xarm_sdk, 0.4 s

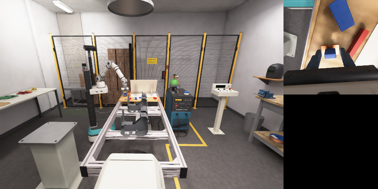R 406 -455 75, 0 -1 -100, 100 8 0, 51. Base. Camera 58 -2223 638, 32 90 -30, 94 -33 0
arm.set_servo_cartesian([405.9, -455.2, 75.4, -179.9, 0.8, 94.9])
arm.set_gripper_position(395)
base.move(0.0, 0.0, 0.0)

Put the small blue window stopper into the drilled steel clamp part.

arm.set_servo_cartesian([405.6, -454.7, 75.6, -179.9, 0.8, 94.9])
arm.set_gripper_position(0)
